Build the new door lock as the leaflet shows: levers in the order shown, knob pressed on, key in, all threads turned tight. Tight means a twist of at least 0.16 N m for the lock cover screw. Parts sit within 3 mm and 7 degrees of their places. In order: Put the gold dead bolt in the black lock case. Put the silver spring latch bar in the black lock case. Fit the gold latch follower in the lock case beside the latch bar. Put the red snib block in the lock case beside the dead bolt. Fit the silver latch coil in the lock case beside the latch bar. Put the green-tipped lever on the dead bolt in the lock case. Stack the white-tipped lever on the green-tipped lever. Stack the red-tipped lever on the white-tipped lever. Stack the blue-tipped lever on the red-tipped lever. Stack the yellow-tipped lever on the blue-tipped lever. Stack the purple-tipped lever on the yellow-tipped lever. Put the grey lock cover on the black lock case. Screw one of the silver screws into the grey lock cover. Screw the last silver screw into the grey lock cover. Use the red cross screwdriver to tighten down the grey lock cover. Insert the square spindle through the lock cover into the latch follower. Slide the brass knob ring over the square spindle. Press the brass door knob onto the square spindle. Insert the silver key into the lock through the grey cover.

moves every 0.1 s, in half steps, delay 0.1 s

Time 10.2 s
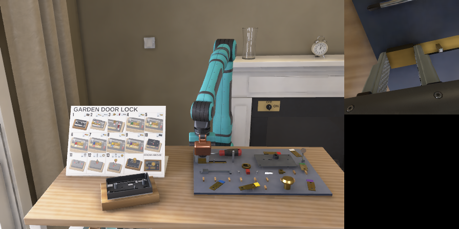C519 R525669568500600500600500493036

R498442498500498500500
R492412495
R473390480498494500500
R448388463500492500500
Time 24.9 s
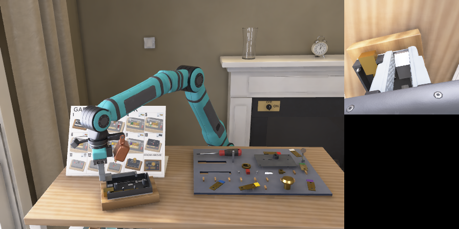C519 R427654514500600500477500597021

R504508501
R504508501
R501510502
R501516502
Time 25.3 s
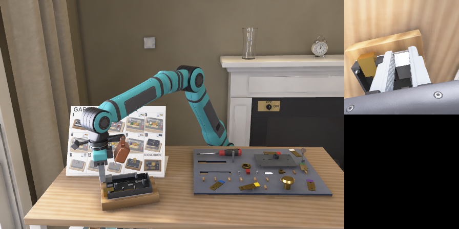C519 R427656514500600500477500597021

R502496500
hold
hold
hold
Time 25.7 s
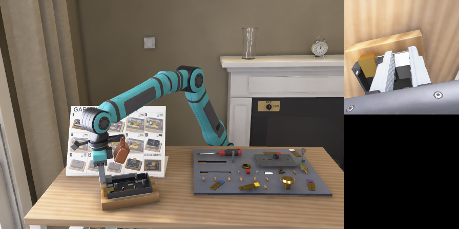C519 R427656513500600500477500597022

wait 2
R501496502
R501496502498502500500
R502498500496502499500
hold
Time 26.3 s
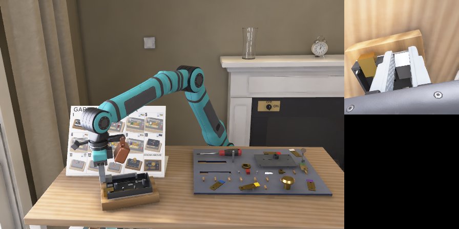C519 R427656513500600500478500597022

R502498500
hold
R502498502
R501502504
R503506505
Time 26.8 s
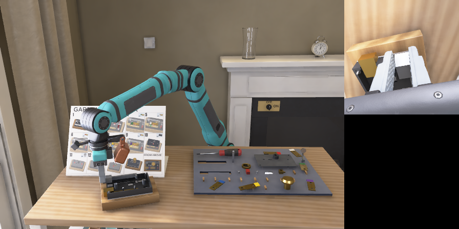C519 R427656513500600498478501598022

R503508505
R502508502
R502506502
R502508502
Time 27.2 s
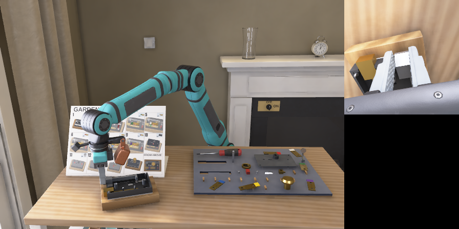C519 R427658514500600498478502598022

R502508502
R502508502
R502508502
R502506502
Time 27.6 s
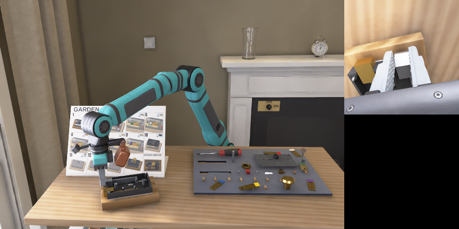C519 R427660513500600498478502598022

hold
hold
R502498502
hold
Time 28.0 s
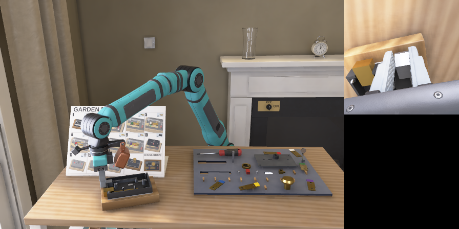C519 R427661514501600498478502598022

hold
R502498502500500500510
R502498502500500500505
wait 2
R504490501
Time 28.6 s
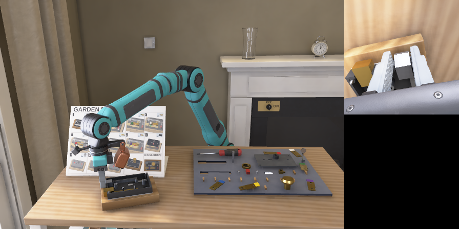C519 R427661514501600498479502598027

R503472503
R509450504500502502500
R527432506500506502500
R558430508500512500500
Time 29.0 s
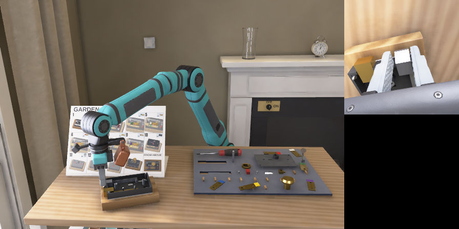C519 R427658514501600498479502598027

R599452515500520500500
R630476521500530500500
R652492526500536500500
R656496525500542500500
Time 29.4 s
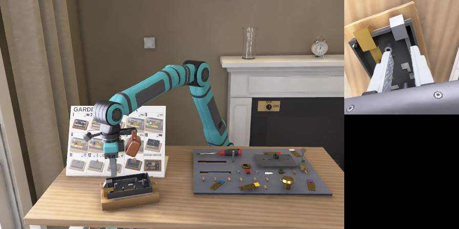C519 R438650515500600498487502599027

R657496526500546498500
R656496526500550498500
R657496527500552498500
R656498525502554500500
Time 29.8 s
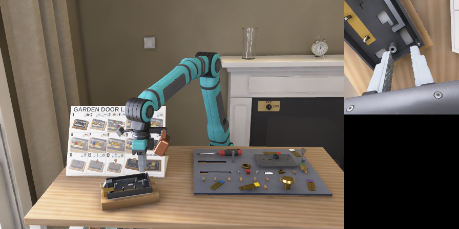C519 R468649520499600498516502599027

R656498524502554500500
R657496524499552498500
R657496526499552498500
R656496527499552498500
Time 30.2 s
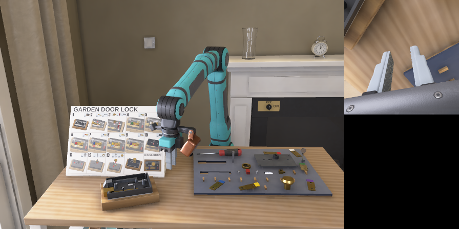C519 R495650524499600500546501589027

R657498524501552497500
R658498524500552497500
R657496525500552497500
R657496525499554499500
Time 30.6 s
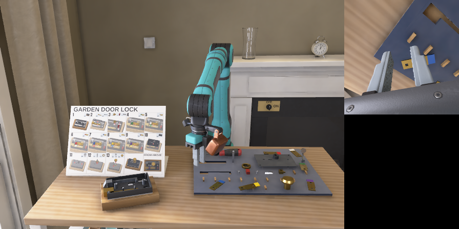C519 R522649528499600500572501570027

R657496524498554499500
R656498524498554499500
R657496525501552498500
R657498524501552498500
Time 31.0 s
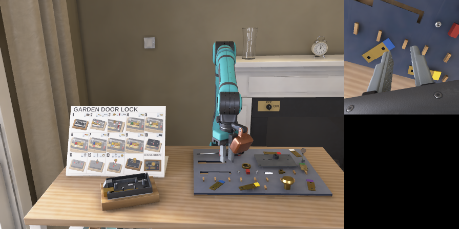C519 R545649532499600500588501547027

R656498524501548498500
R656502524499546498500
R655508524498542498500
R650518523500538498500
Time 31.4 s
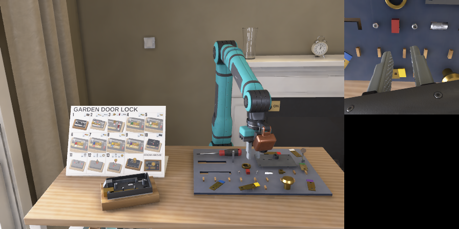C519 R575649536499600500599501515027

R633534519500528498500
R606546517500520498500
R564550511
R530542505
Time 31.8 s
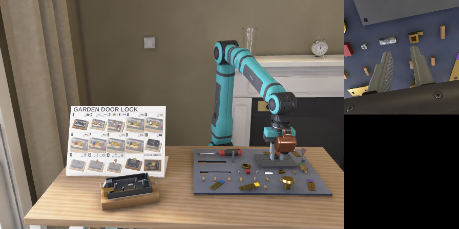C519 R597653539499600500600501497027

R508524502500502498500
hold
R498500502
hold
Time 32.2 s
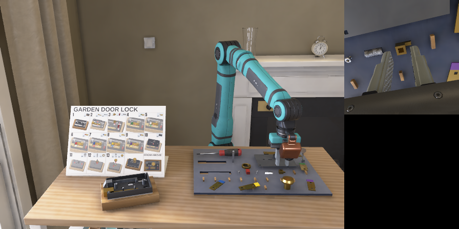C519 R603660540499600500600501493027

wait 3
R498498500
R496498500
hold
hold
